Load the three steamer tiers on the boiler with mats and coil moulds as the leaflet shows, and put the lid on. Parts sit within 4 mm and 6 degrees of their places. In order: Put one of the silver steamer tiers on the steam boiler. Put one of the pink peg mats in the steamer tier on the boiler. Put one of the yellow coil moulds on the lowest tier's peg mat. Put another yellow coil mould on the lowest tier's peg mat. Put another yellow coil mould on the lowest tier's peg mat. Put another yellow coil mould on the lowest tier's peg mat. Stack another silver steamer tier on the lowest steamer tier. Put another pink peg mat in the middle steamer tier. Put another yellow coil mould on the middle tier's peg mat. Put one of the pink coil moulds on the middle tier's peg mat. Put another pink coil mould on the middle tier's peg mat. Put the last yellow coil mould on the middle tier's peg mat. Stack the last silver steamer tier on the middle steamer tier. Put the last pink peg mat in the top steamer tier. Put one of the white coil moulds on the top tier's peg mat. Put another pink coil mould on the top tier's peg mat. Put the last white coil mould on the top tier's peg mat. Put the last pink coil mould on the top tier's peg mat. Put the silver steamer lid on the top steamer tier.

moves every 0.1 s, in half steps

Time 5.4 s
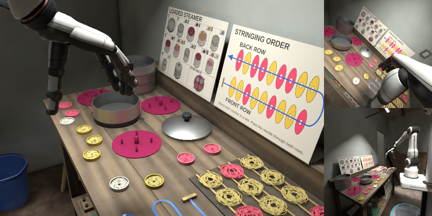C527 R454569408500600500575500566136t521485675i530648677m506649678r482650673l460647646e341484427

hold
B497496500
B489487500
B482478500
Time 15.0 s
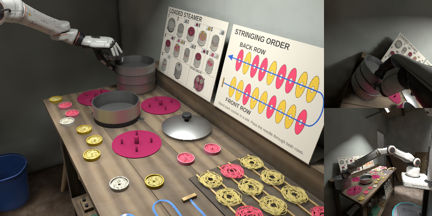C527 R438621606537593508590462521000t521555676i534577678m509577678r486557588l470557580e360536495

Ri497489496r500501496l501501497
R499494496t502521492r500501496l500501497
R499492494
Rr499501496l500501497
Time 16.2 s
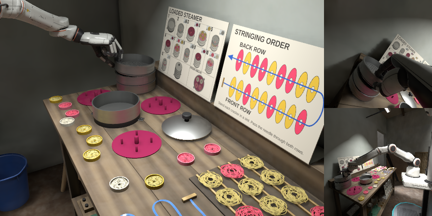C527 R438616603537592508590462520001t521555676i533577678m509578678r486560579l469560572e360531492

R484482427500506498500
R480486406500506500500
R476492397500508500500
R477496395498510500500
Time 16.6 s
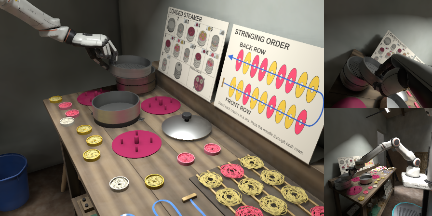C527 R434613585538592508591461516000t521555676i533576678m509578678r486560579l469560572e357516482

R477500395498508500500
R477500393498508500500
R477502393498510500500
R479504396498510500500
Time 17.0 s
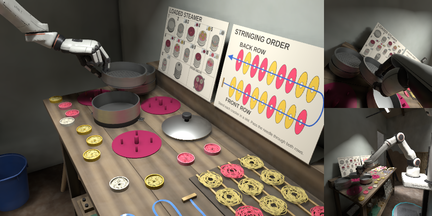C527 R429614562538592506591461511000t521555676i533577678m509577678r486560579l469560572e354504470

R479508396496508499500
R478512399496508499500
R480514410498508500500
R487516434498506500500t503521493m499488494r499501500
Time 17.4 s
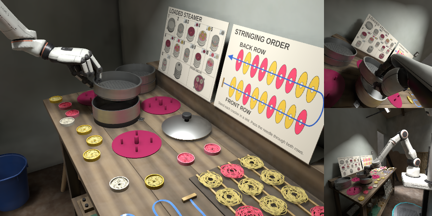C527 R424617541539592504592461507001t521555676i533577678m509577678r486560579l469560572e351497461

R494518460498506500500
R498516481
hold
R498500498
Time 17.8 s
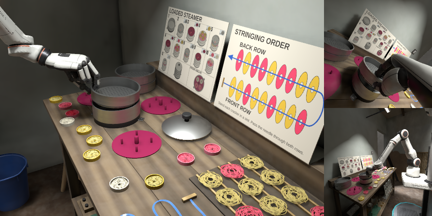C527 R423620536539592502592461505001t521555676i533577678m509578678r485561580l469560572e351497460

hold
hold
Rt503521492m499487493
hold
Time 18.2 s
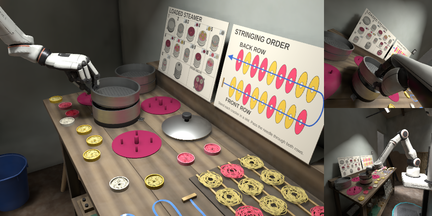C527 R423620536538592502592462505001t521555676i533577678m509577678r485561580l469560572e351497461

R501498496
hold
hold
R498498498
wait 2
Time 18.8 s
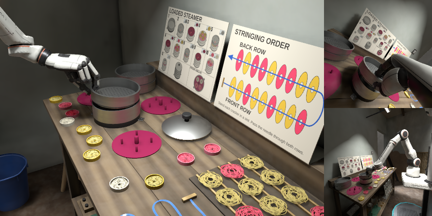C527 R423620536538592502592462505000t521555676i533577678m509577678r485561580l469560572e351497461

R498500498501500496500
R499504496499500494500
R497506495500500492500
R497506495500500492500
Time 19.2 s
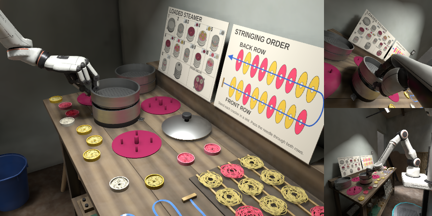C527 R423622536542591502591458505000t521555676i533577678m509577678r485561580l469560572e351498463

R497506495500500492500
R497508493500500492500
R497506495
R498508498
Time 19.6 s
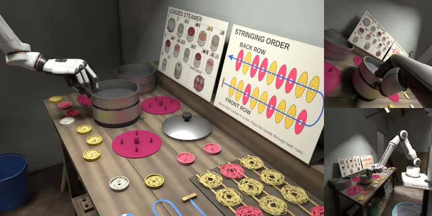C527 R423624535545589501589455505000t521555676i533577678m509577678r485561580l469560572e350500465

R500506498
R501506496
R501506496
R500506498
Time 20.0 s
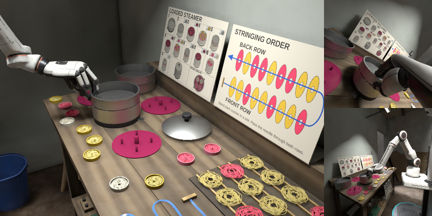C527 R423626535545589501589455505000t521555676i533577678m509577678r485561580l469560572e351501467

R500502498
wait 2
R501500496500500500500t502512496i499494498m499492496
Rt500502499i500499499m500498499
Rt500499500i500501500m500501500
Rt500499500i500501500m500501500
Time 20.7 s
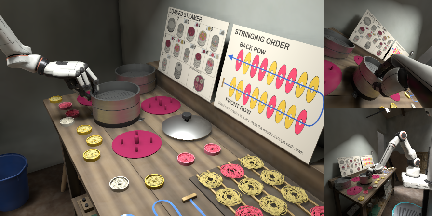C527 R423626535545589501589455505003t521554676i534578678m509579679r485561580l469560572e351501467

Rt500498500i500502500m500502500
Rt500498500i500502500m500502500
Rt500492500i500508500m500508499r500499502l501498503
Rt500489500i500509500m500509499r500499505l500498505
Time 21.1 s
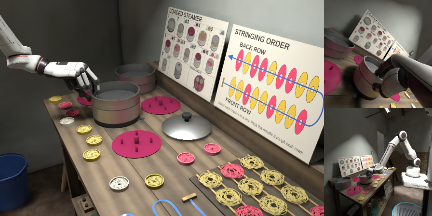C527 R423626535545589501589455505010t521550676i534582678m509583678r485560580l469559573e351501467

Rt500493501m500506500r500498505l501497508
Rt500498500r500498509
R498492498t500499500i500503500m499502500l501500504
R498474498r500499507l501500502
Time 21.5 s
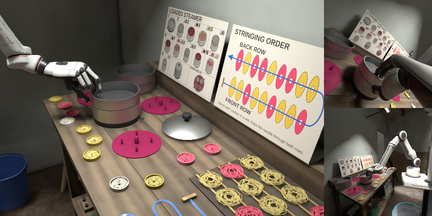C527 R423626535545589501589455505024t521543676i534589678m509589678r486558590l469556581e351501467

R500458498m500502500r500500503l501500502
R502446498499498504500r500500502l500500502
R512444500499496506500l500500502
R533448507498494508500
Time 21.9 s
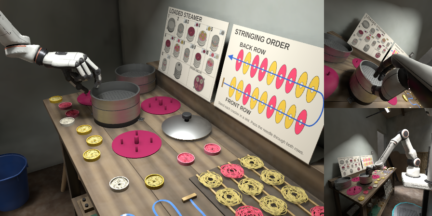C527 R424616535543590501590457507027t521542676i534591678m509591678r486557593l469556583e350496459

R558458516498492510500l501499501
R581470523497492514500
R594478528499490514500
R600486531499488514500
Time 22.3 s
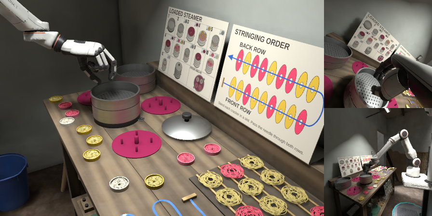C527 R439609541534594502593466514027t521542676i534591678m509591678r486557594l470555584e356495456

R600494531499490514500
R598500530500490512500
R600506531500488512500
R598512530500488512500
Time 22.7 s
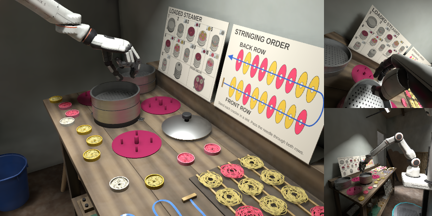C527 R460610549523597501595477522027t521542676i534591678m509591678r486557594l470555584e367501460

R598518528500490512500
R594528528502490513500
R590538529502490513500
R583552525500490512500
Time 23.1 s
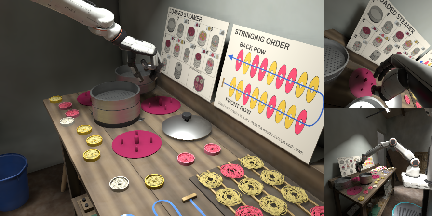C527 R480616556511599501595489530027t521542676i534591678m509591678r486557594l470555584e382514467

R569564520500490512500
R547574512502490511500
R527572508502492509500
R510558502501494506500
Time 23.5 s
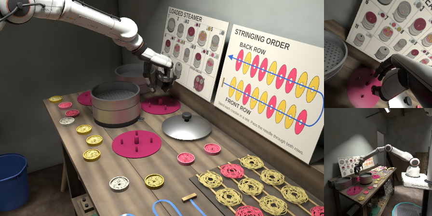C527 R491631559502600499593499537027t521542676i534591678m509591678r486557594l470555584e394530473

R502536500
R498516498502500500500
hold
hold
